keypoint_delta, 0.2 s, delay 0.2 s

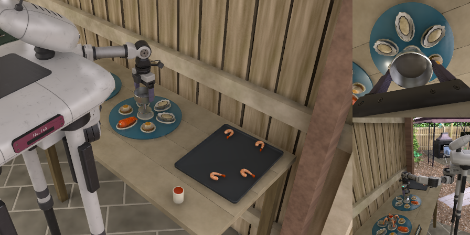R -148 923 1426, -2 100 -1, 65 1 -76, 95. Base. Camera 1051, 0 60 80, 100 0 0

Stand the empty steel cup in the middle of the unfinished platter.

R501514498504501496498500503 B500500500
